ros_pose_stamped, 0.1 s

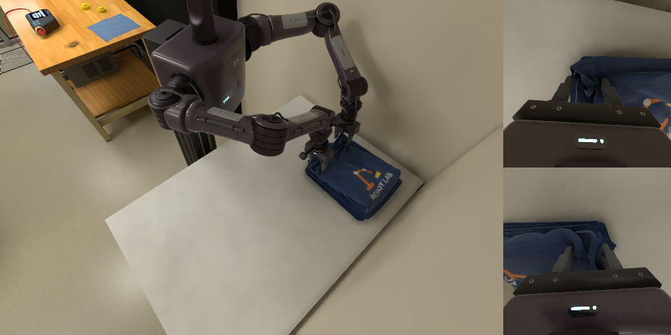R 507 86 72, 17 7 -98, -93 33 -14, 55. L 557 279 72, 16 2 -99, 93 -33 14, 55. Base. Camera 531 -555 942, -26 47 -84, 87 49 0
right_pose: {position: {x: 0.5066, y: 0.0865, z: 0.0723}, orientation: {x: -0.578, y: 0.811, z: -0.022, w: 0.088}}
right_gripper: {position: 0.0546}
left_pose: {position: {x: 0.5574, y: 0.2791, z: 0.0720}, orientation: {x: 0.812, y: 0.579, z: 0.069, w: 0.038}}
left_gripper: {position: 0.0553}
base: {forward: 0.0000, left: 0.0000, turn_left: 0.000}

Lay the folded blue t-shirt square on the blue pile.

right_pose: {position: {x: 0.4994, y: 0.0887, z: 0.0724}, orientation: {x: -0.578, y: 0.811, z: -0.022, w: 0.088}}
left_pose: {position: {x: 0.5508, y: 0.2817, z: 0.0719}, orientation: {x: 0.811, y: 0.579, z: 0.069, w: 0.038}}
base: {forward: 0.0000, left: 0.0001, turn_left: 0.000}
